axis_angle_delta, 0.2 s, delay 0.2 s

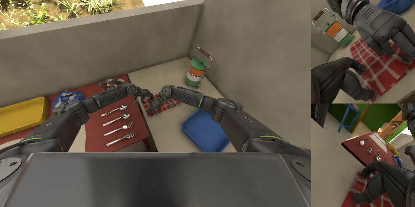R 432 9 813, -1 1 -100, -39 92 1, 50, tips 12 8 105, 20 70 105, 5 71 105, -9 33 55, -17 33 50. L 531 65 813, 0 0 -100, -42 91 0, 49, tips 12 -9 104, 20 -71 105, 5 -70 105, -8 -34 55, -18 -33 50. Base. Head 0 60. Camera 121 0 1473, 50 0 -87, 0 -100 0

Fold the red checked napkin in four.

right position: -0.1 0.0 -0.4; gripper: 5.0; thumb: 0.0 0.0 0.0; index: 0.0 0.0 0.0; middle: 0.1 0.1 0.0; ring: 0.0 0.1 0.0; little: 0.0 0.0 0.0
left position: 0.0 0.0 -0.4; rotation: 0.75 0.65 -0.09 0.1; gripper: 5.1; thumb: 0.0 0.1 0.0; index: 0.0 0.0 0.0; middle: 0.0 -0.3 0.1; ring: 0.0 0.0 0.0; little: 0.1 0.0 -0.1
base: 0.0 0.0 0.0
head: 0.1 0.0
